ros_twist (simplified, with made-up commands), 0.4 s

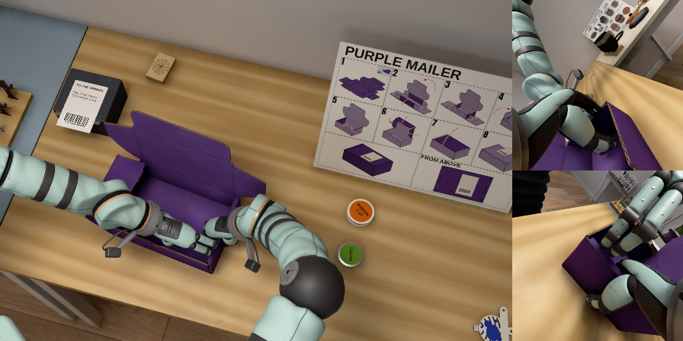R 497 -95 13, 1 -8 -100, -1 100 -8, 6, tips 14 31 103, 17 48 103, 4 50 103. L 449 -55 83, 10 -22 -97, -4 97 -23, 51, tips 13 -8 104, 17 -71 106, 4 -70 105. Base. Camera 132 -304 1346, 37 14 -92, 32 -95 -1

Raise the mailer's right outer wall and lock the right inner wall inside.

right_twist: {linear: {x: 0.002, y: -0.001, z: -0.001}, angular: {x: 0.00, y: 0.00, z: 0.00}}
right_gripper: {position: 0.002}
right_thumb: {thumb_x: 0.000, thumb_y: 0.000, thumb_z: 0.000}
right_index: {index_x: 0.000, index_y: 0.000, index_z: 0.000}
right_middle: {middle_x: 0.000, middle_y: 0.000, middle_z: 0.000}
left_twist: {linear: {x: 0.005, y: 0.007, z: 0.085}, angular: {x: -0.02, y: 0.00, z: -0.02}}
left_gripper: {position: 0.065}
left_thumb: {thumb_x: 0.000, thumb_y: 0.026, thumb_z: -0.001}
left_index: {index_x: 0.003, index_y: -0.033, index_z: 0.004}
left_middle: {middle_x: 0.001, middle_y: -0.028, middle_z: 0.000}
cmd_vel: {linear: {x: 0.000, y: 0.000}, angular: {z: 0.000}}
